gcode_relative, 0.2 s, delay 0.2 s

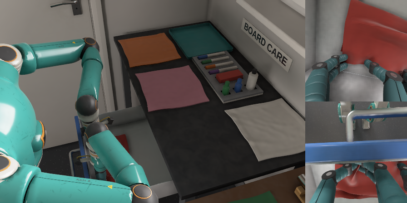R 321 -55 702, -6 1 -100, -1 100 1, 0, tips 0 -5 143, 12 -1 142, -12 9 146. L 328 85 701, 2 3 -100, 18 -98 -3, 39, tips 0 28 145, 12 -28 147, -12 -28 147. Base. Camera 323 -682 1622, 21 70 -68, 95 -30 -1

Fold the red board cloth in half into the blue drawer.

T2 G91 G1 X0.6 Y-1.3 Z-0.2 A0.0 B0.0 C0.0 S0.0
T2 M100 (thumb) 0.0 -14.6 -5.6
T2 M100 (index) 0.0 11.6 -4.0
T2 M100 (middle) 0.0 11.6 -4.0
